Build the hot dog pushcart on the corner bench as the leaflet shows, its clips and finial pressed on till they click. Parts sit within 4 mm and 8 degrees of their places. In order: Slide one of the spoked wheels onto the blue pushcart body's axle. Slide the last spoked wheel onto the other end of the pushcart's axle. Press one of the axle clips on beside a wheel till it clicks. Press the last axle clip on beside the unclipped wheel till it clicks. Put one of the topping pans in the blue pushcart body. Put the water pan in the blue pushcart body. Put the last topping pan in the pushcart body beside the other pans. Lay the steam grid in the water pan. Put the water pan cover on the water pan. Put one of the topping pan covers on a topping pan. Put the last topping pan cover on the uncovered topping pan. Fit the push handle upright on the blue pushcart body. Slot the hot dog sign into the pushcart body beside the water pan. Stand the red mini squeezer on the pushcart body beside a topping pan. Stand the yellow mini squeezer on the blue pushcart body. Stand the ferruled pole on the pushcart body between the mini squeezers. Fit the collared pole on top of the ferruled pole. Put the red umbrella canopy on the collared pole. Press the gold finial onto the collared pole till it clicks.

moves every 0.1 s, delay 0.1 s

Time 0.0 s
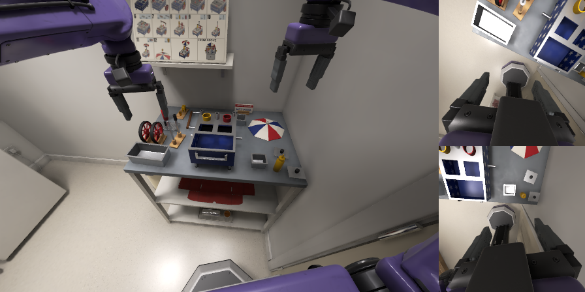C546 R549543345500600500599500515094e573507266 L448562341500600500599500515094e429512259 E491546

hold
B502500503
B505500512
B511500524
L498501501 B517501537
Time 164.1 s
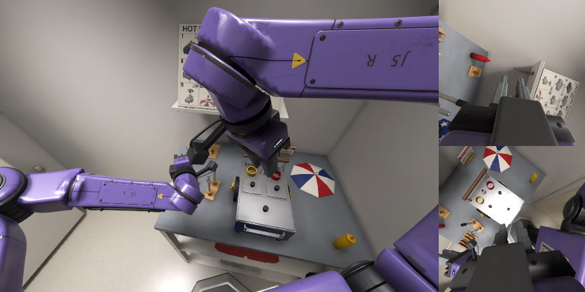C543 R525560298540591511556485418023e585514274 L467599349478522595491403520022e401561281 E488543

R502500499 B500500520
L502500500 B500500508
hold
hold
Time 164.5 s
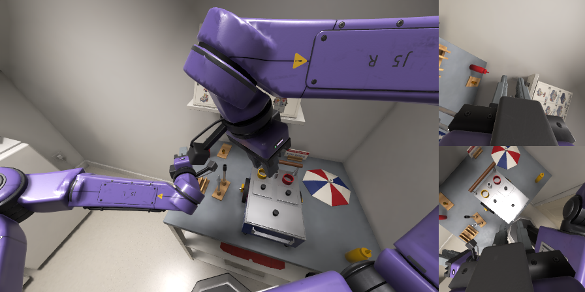C543 R525560298540591511556485418023e585514274 L468599349478522595491403520022e402561282 E488543

hold
L500500500
hold
hold
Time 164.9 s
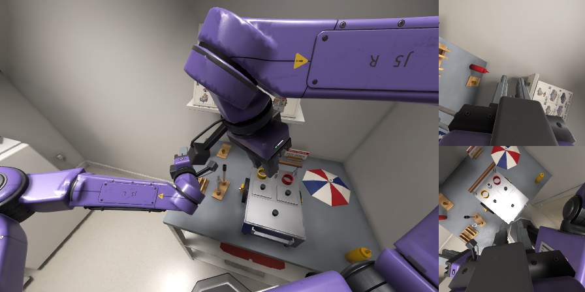C543 R525560298540591511556485418023e585514274 L468599349478522595491403520022e401561282 E488543

hold
R500502500 L500502500
R500509500e500509500 L500509500e500509500
R500518500e500518500 L500518500e500518500
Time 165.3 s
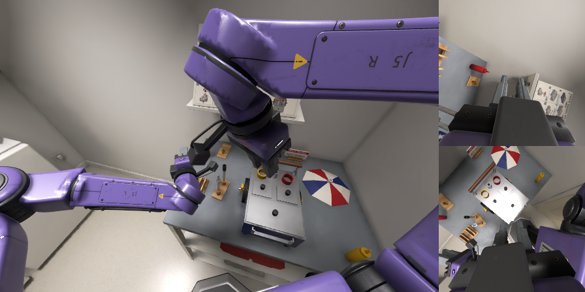C543 R525561298540591511556485418023e585514274 L468600349478522595491403520022e401561282 E488543

R500526500e500525501 L500526500e500525500
R500529500e501527502 L500529500e501526501
R500528500e500526502 L500528500e501526501
R500523500e500524499 L500523500e500524500
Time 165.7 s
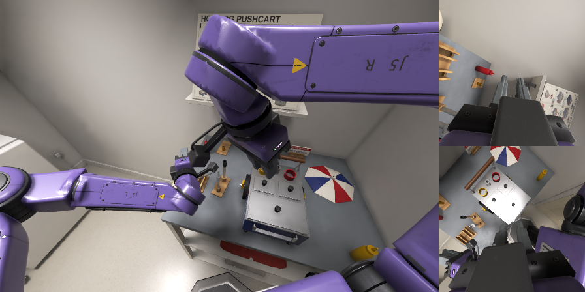C543 R525562298540591511556485418023e585513275 L468601349478522595491403521022e402561282 E488543

R500515500e499519497 L500514500e499519499
hold
R500501499
hold
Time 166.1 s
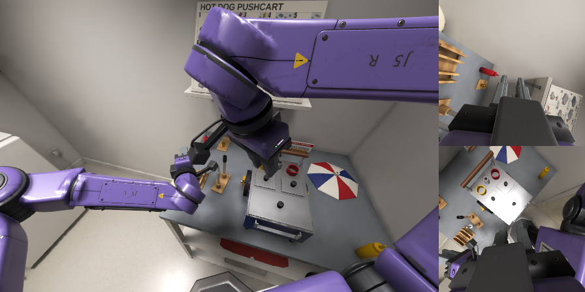C543 R525560298540591511556485418023e585514274 L468599349478522595491403520022e402561282 E488543

hold
hold
R508501516501513502500 L482498500
R516500533501526505500 L463495500e469494476
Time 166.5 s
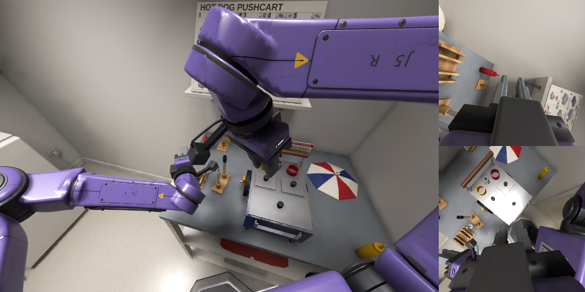C543 R525560298540591511555485418023e585514274 L468599349478522595491403520022e401561282 E488543

R524499545502536508500 L450493500e458494465
R527497548502537509500 L448493501e458497461
R530494546502537510500 L448493500
R532492542501537511500 L451493500
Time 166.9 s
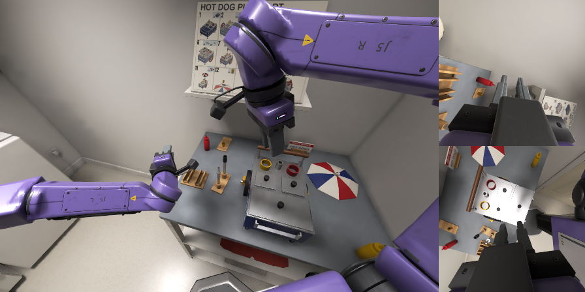C543 R534560313532595496518490402023e590517277 L451597349478522595491403520022e389559271 E488543

R534490539501537512500 L466495499
R535488537500537512500
R537488536499537512500
R540489535498537511500
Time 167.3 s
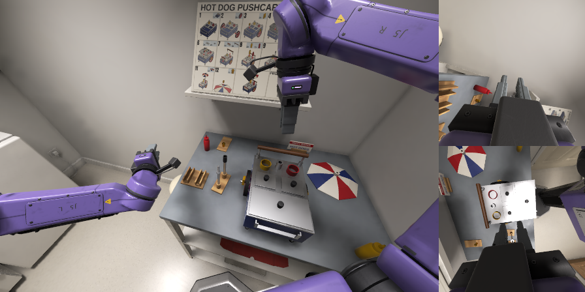C543 R546556327513598486474490404023e597523279 L440596349478522595491403520022e380559260 E488543

R542490533498537510500
R544492532498537508500
R546494530497538506500
R549497530497538504500
